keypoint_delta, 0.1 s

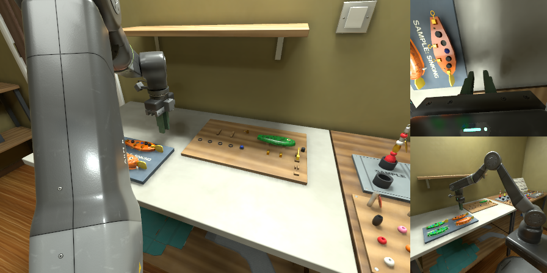R -162 354 639, -1 100 0, 40 0 92, 20. Base. Camera 421, -2 53 85, 100 3 0

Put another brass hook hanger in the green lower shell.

R566500508499500502505499499 B500500500
